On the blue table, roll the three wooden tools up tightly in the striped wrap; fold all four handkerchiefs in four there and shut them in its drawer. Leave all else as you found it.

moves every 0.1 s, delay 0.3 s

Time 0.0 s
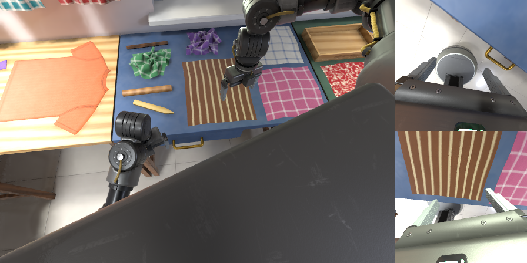C564 R540647355500600500590500543110e595554353 L462670305500600500590500544110e446640233 E474565

hold
L499499501
L497497506503502502500
L494493515507505504500
L490487526513508507500
L487479537517512510500
L487473544521516513500
L489465550525521514500
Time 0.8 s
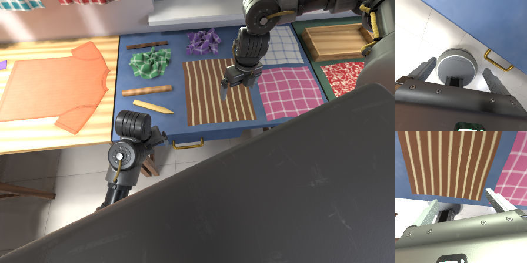C564 R540647355500600500590500543110e595554353 L461669308498600504591501541110e444639234 E474565

L493460550527525515500
L499455548528529516500
L505454542527533517500
L510459532524536517500
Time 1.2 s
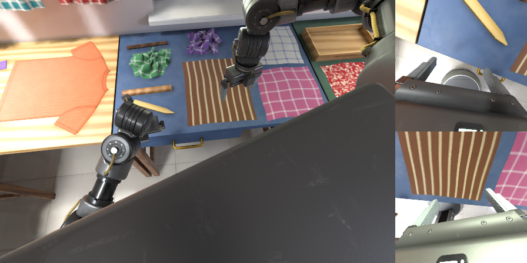C564 R540647355500600500590500543110e595554353 L456659324485593532597507522110e432636241 E474565

L512466520520540518500e441460522
L511479504514541518500e440454519
L505492489507542519500e440448515
L494507475500540519500e443445508
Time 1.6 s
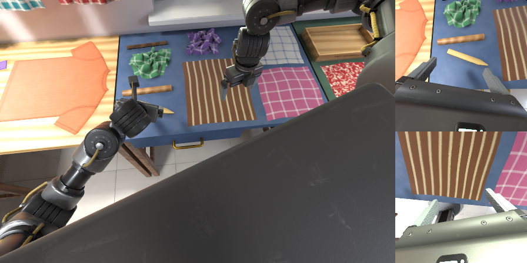C564 R540647355500600500590500543110e595554353 L457642341489571569595529486110e410626252 E474565

L480517462493537519500e445440503
L464525451486532519500e449437499
L449527443481527519500e454436494
L437525437477521517500e459438488
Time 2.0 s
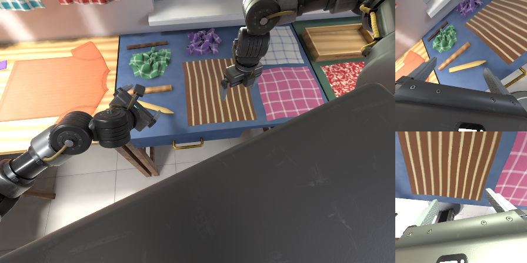C564 R540647355500600500590500543110e595554353 L459637339513562577564554446110e387606258 E474565

L430519433475515516500e464442483
L428513430474510515500e470445481
L432506431475506513500e476453479
L437501434476503511500e481458479
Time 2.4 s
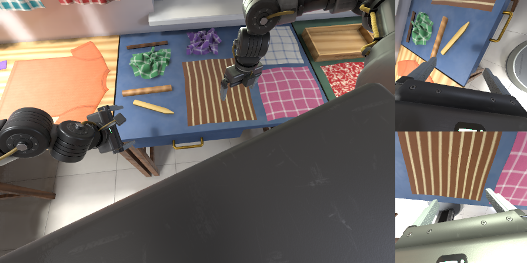C564 R540647355500600500590500543110e595554353 L442647318521581555524550417110e368582256 E474565

L446496440478500509500e484465480
L455493447481499507500e490471483
L466493457485498505500e493478486
L476494469489498504500
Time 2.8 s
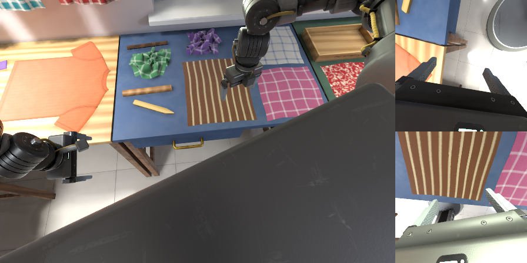C564 R540647355500600500590500543110e595555353 L415650291509597524509523403110e357563247 E474565

L486496480493499503500
L494498491
L499500497498500500500
L500500500
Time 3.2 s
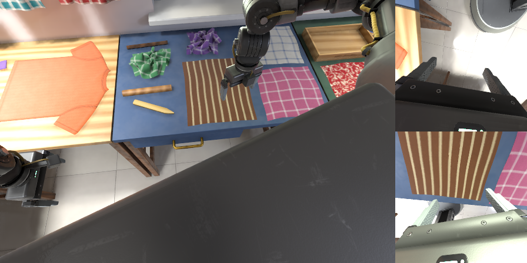C564 R540647355500600500590500543110e595554353 L400647274501600504510503401110e354554240 E474565

hold
hold
B500500498
B500500492
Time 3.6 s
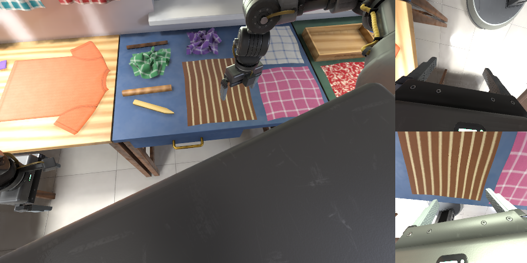C564 R540647355500600500590500543110e595554353 L398646271500600500510500401110e353553239 E474565

B500500482
B500500470
R502500500 B500500458
L501499501 B500500448
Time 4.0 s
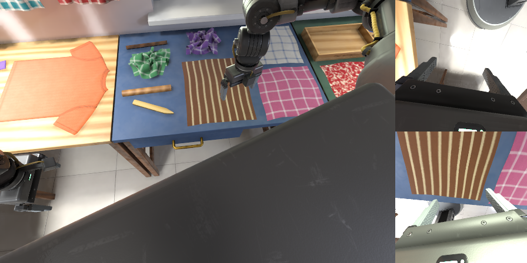C564 R540647355500600500590500543110e595554353 L398646271500600500510500401110e354553239 E474565

B500500440
R501500500 L501500501 B500500432
B500500426
R501500499 B500500421
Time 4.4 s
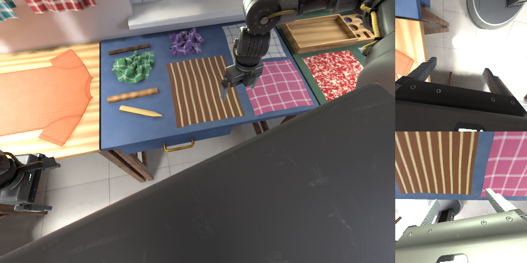C564 R540647355500600500590500543110e596554353 L398646271500600500510500401110e353553239 E474565

B500500418
B500500415
B500500415
B500500417
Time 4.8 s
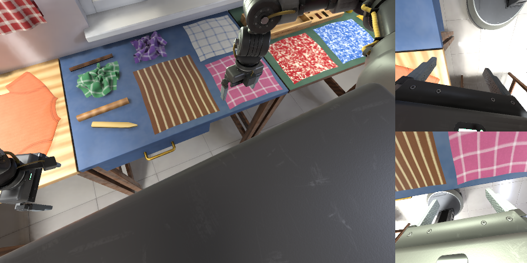C564 R540647355500600500590500543110e596554352 L399647272500600500510500401110e354553239 E474565

B500500420
L500500500 B500500424
B500500430
B500500437
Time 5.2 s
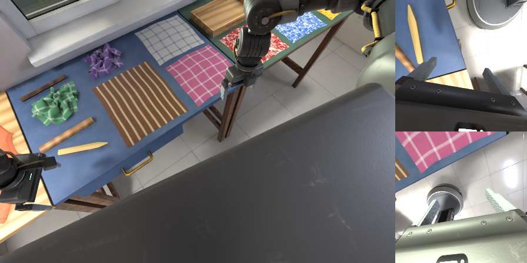C564 R540647355500600500590500543110e596554352 L398646271500600500510500401110e353553239 E474565

B500500445
B500500456
R499499500 L499500498 B500500466
R498499500 B500500477
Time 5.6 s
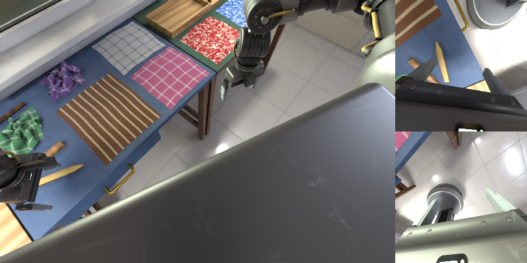C564 R540647355500600500590500543110e596554352 L399646272500600500510500401110e353553240 E474565

B500500488
R498500500 L499500499 B504500497
B513500500
B526500501
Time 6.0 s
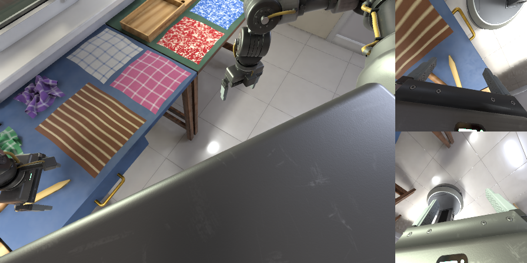C564 R540647355500600500590500543110e595554352 L398646271500600500510500401110e353553239 E474565

B538500500
B548500500
B556500499
B563500499
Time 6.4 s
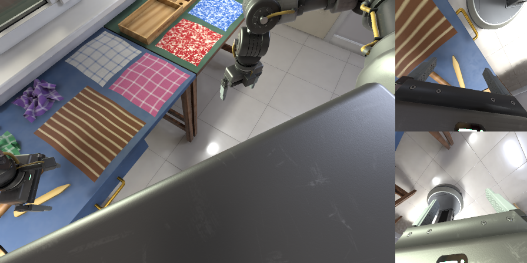C564 R540647356500600500590500543110e595554354 L398646272500600501510501401110e353553241 E474565

B568500499
B570500498
B568500498
B565500498
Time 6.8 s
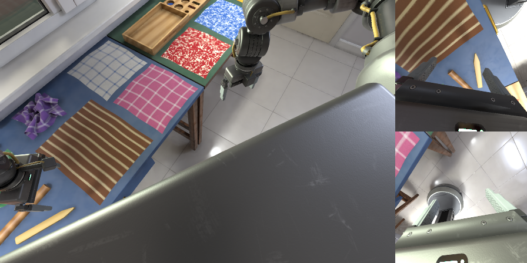C564 R540647355500600500590500543110e595554353 L398646271500600500510500401110e353553239 E474565

B560500499
B552500499
B542500499
B531500499
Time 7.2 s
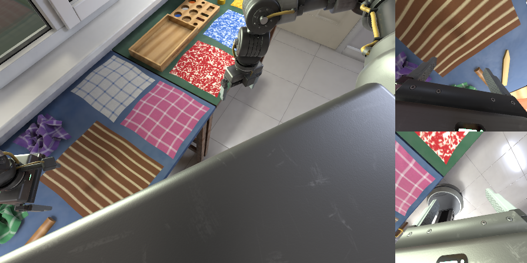C564 R540647355500600499590500543110e595554352 L399647271500600500510500401110e354553238 E474565

B518500500
B507500503
B501500511
B499500525
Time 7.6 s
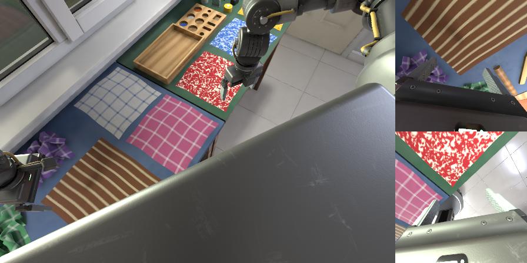C564 R540647355500600499590500543110e596554352 L399647271501600500510500401110e354553238 E474565

L499500499 B499500541
R497500501 B500500555
L498501499 B500500566
R498499500 B500500572
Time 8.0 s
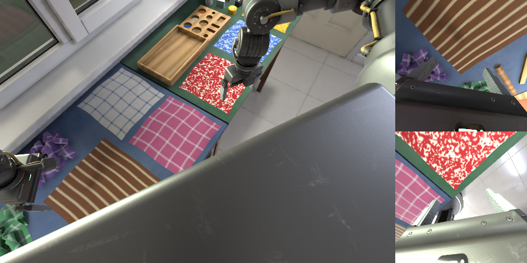C564 R540647355500600500590500543110e594554353 L398646271500600500510500401110e353553240 E474565

B500500577
R500499499 B500500578
L500500500500499500500 B499500575
B500500568
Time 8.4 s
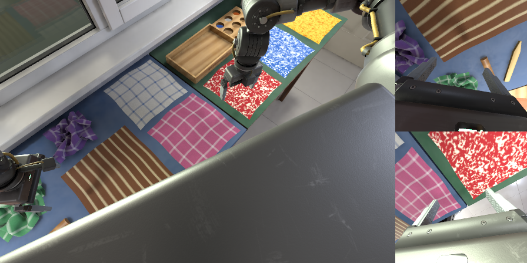C564 R540647355500600500590500543110e595554352 L398647271500600500510500401110e353553238 E474565

B500500559
B500500548
B500500533
R502500500 L502499501 B500500518
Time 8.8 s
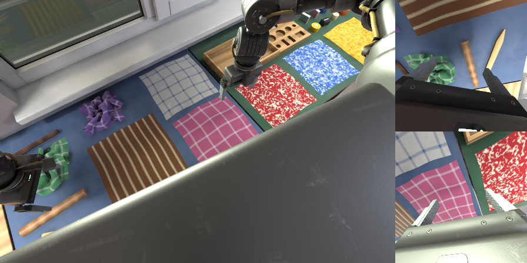C564 R539647355500600500590500543110e595554353 L398647271500600500511500401110e353553239 E474565

R502501500 L501499501500501501500
R503501500 L501499502
hold
hold
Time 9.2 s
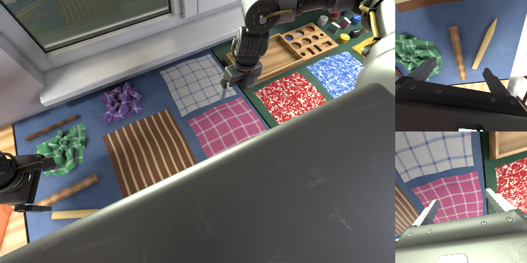C564 R540647355500600500590500543110e595554353 L398647271501600500511500401110e354553239 E474565

hold
hold
E510499
E535496
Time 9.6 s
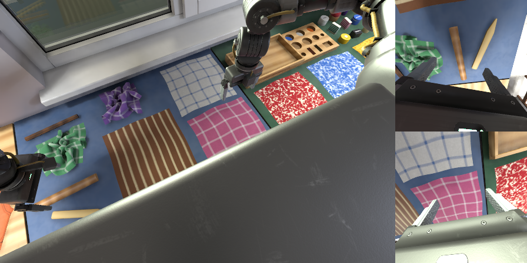C564 R540647355500600500590500543110e595554353 L398646271500600500510500401110e353553239 E474565

E567493
E590490
E592490
E570492
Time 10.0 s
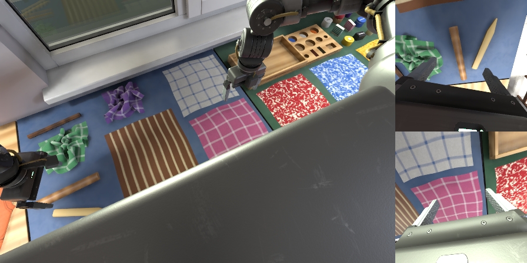C564 R544647354500600500592500540110e600554349 L400646275500600500506500400110e354553245 E476565

hold
hold
hold
hold
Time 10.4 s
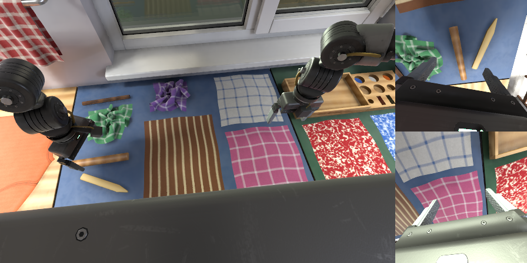C562 R584648331500600500600500506110e634555308 L421647308500600500472500404110e368554295 E496562

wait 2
L500501499500500500495
L500504494
L499509487500501500500
L499513481500502500495
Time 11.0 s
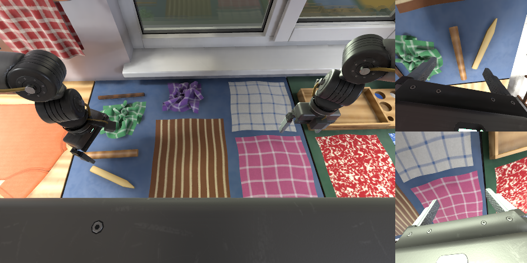C561 R590648326500600500600500500110e639555300 L426647312500600500466500406110e372554303 E500562

L499515478
L499516477500502500495
L499516477
L499517478500502500495
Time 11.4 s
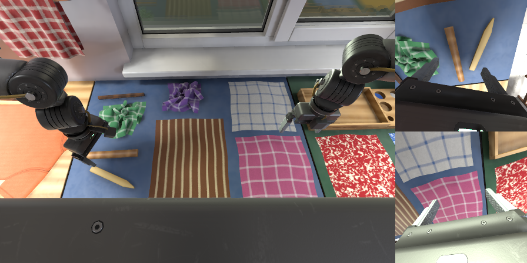C561 R590648326500600500600500500110e639555300 L426650308500600500465500407100e371557303 E500562

L499517480
L499517484500501500495
L499517489500501500500
L500517494500501500495
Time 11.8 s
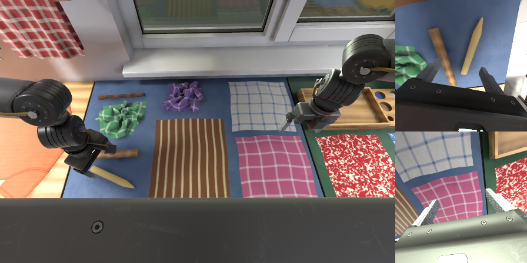C561 R590648326500600500600500500110e639555300 L425657299500600500462500407090e370563301 E500562

L501517496
L500518497500500499495
L500518498e500509496
L499518498500500500495e501509498
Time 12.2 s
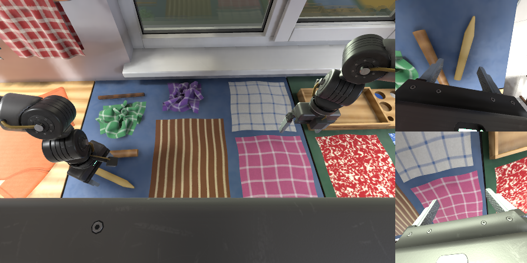C561 R590648326500600500600500500110e639555300 L425664294500600500461500408080e370569299 E500562

L500516498
L500512499500500500495
L501507500
L500504500501500500495
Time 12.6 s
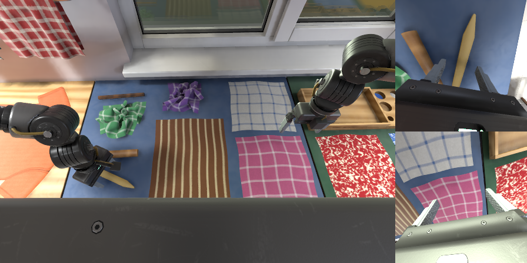C561 R590648326500600500600500500110e639555300 L425671294500600500461500408070e370573298 E500562

hold
L500500499500500500495
hold
L500500500500500500495
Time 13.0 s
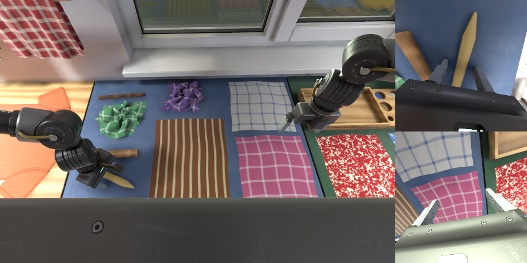C561 R590648326500600500600500500110e639555300 L425675293500600500461500408060e371576297 E500562

hold
L500500500500500500495
hold
L500499500500500500495
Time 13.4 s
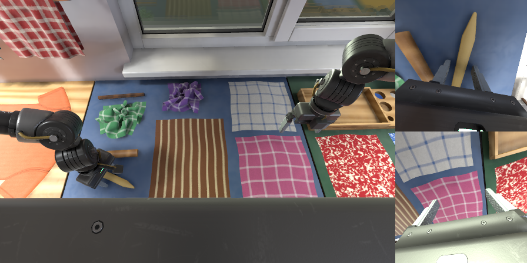C561 R590648326500600500600500500110e639555300 L425675293500600500461500408050e371576297 E500562

hold
L500500500500500500495
hold
L500500500500500500495
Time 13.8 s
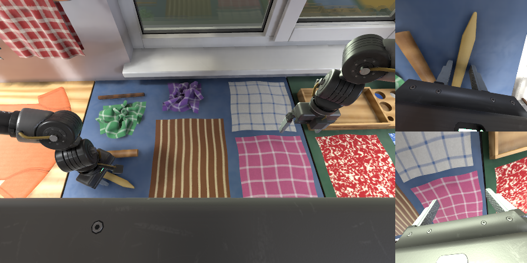C561 R590648326500600500600500500110e639555300 L425675293500600500461500408040e371576297 E500562

hold
L500500500500500500495
hold
L500500499500500500495
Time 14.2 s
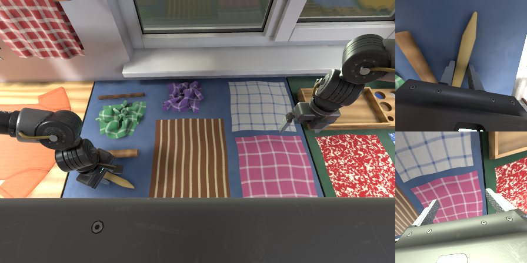C561 R590648326500600500600500500110e639555300 L425675293500600500461500408030e371576297 E500562

hold
hold
L500500500500500500495
hold
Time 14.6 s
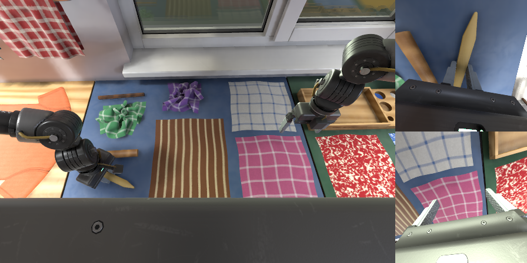C561 R590648326500600500600500500110e639555300 L425675293500600500461500408024e371576297 E500562

hold
L501491501
L502482501500499500500
L504475502
L504474502
L505477503500499500500
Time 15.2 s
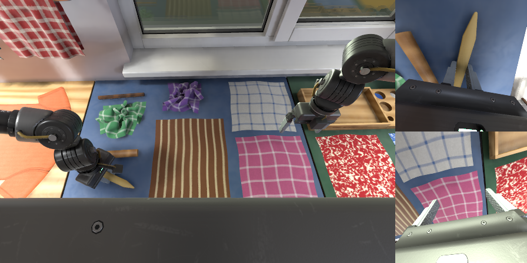C561 R590648326500600500600500500110e639555300 L426673293500600500461500408023e371575297 E500562

L506483503
L510492505499498500500
L515497507499497500500
L523500512500495500500
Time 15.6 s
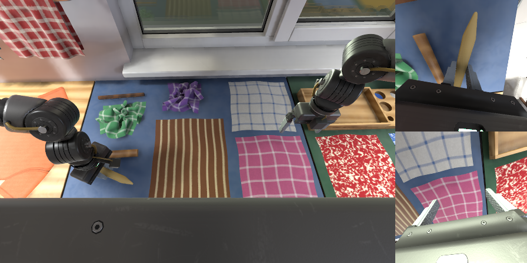C561 R590648326500600500600500500110e639555300 L427663294500600501462501407023e371569300 E500562

L529500515500495500500
L535500518500494500500e539500529
L540500520500493500500
L545500522500492500500
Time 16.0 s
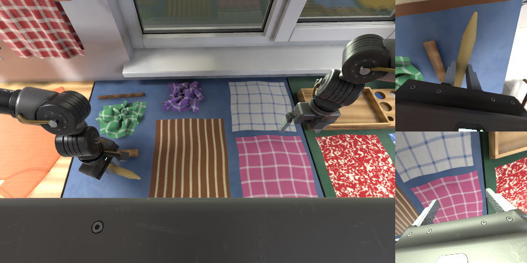C561 R590648326500600500600500500110e639555300 L434662298500600500467500406023e377569306 E500562

L548500523500491500500
L549500524501491500500e552495525
L549500524501491500500e554490523
L549500525500492500500e552490519
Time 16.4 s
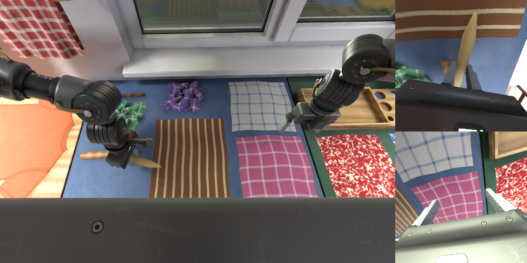C561 R590648326500600500600500500110e639555300 L450662306500600500476500403023e394569317 E500562

L547500523500492500500e546498512
L544500522500493499500e542501508
L540501519501493499500e537500506
L535501517501494499500e533501504
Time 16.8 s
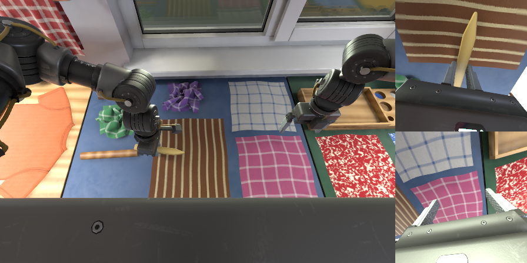C561 R590648326500600500600500500110e638555300 L470662315500600500488500401023e414567326 E500562

L531501514500495500500
L525504511500497500500
L521506509500498500500
L518510508501498500500
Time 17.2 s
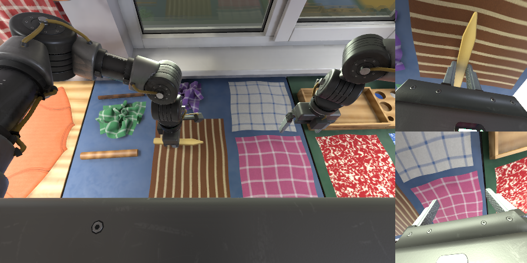C561 R590648326500600500600500500110e639555300 L485663323500600500497500400023e430567329 E500562

L517512508500498500500
L513514506
L509513504500499500500
L504512502
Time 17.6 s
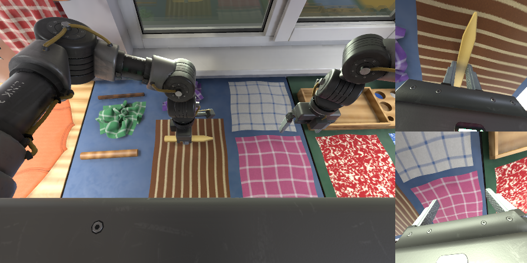C561 R590648326500600500600500500110e639555300 L494666327500600500501500400023e439569329 E500562

L501510500
L500508500
L500508500
L500507500
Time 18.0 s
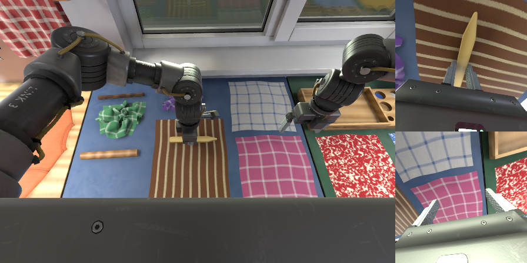C561 R590648326500600500600500500110e638555300 L497671328499600500502500400023e444573328 E500562

L500505499
L500502499
hold
hold
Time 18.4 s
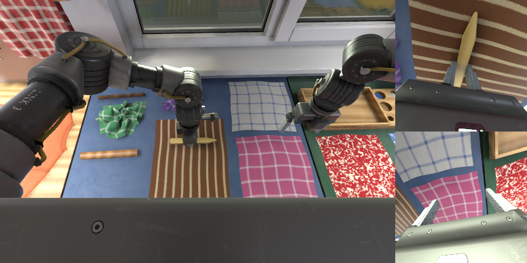C561 R590648326500600500600500500110e639555300 L497674328500600500502500400023e444575327 E500562

L500500500500500500515
hold
hold
hold
hold
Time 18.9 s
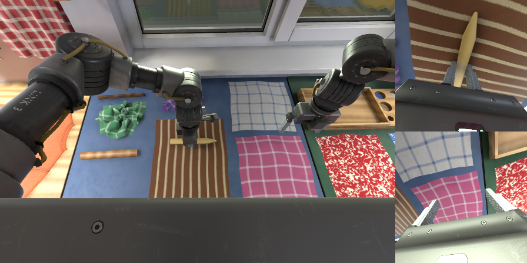C561 R590648326500600500600500500110e639555300 L497674328500600500502500400024e444576327 E500562

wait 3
L499498500
L499495500
L499490501
L500485501
L499482500
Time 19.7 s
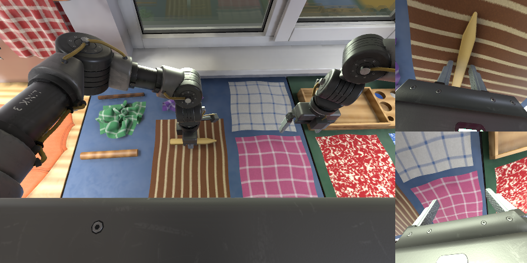C561 R590648326500600500600500500110e639555300 L497674328500600500502500400038e444576327 E500562

L499480500
L493480503e491483504
L484479507501499500500e482482504
L471479512502499500500e472479504
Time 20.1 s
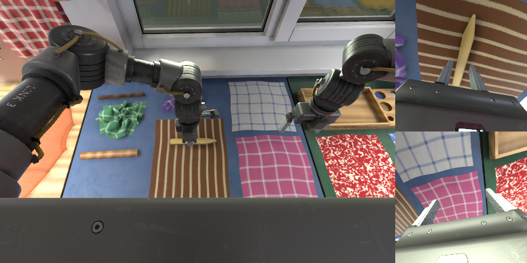C561 R590648326500600500600500500110e639555300 L497668328500600500502500400038e443572328 E500562

L460479517503499500500
L456480519503499500500
L460482518503499500500
L472488512
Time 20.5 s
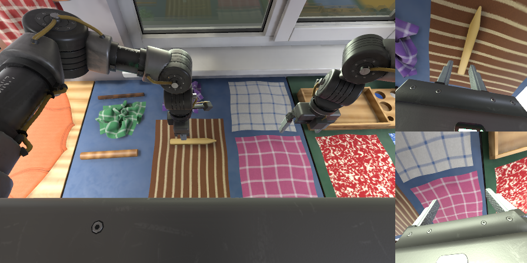C561 R590648326500600500600500500110e638555300 L489660331500600502503502400038e436565330 E500562

L487495506
hold
hold
hold
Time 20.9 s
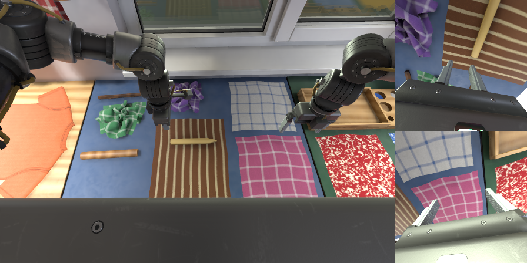C561 R590648326500600500600500500110e639555300 L475653338500600505504505400038e422559329 E500562

L487500506
L474500513500499500500
L462500519
L458500521500498500500
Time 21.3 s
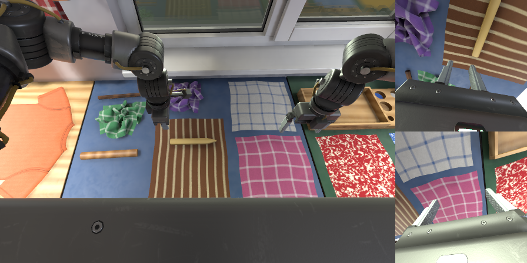C561 R590648326500600500600500500110e639555300 L475653338500600505504505400038e421558329 E500562

L454500524e467493490
L452499525500498500500e468492489
L451499526e471494489
L452500526500498500500e473495488
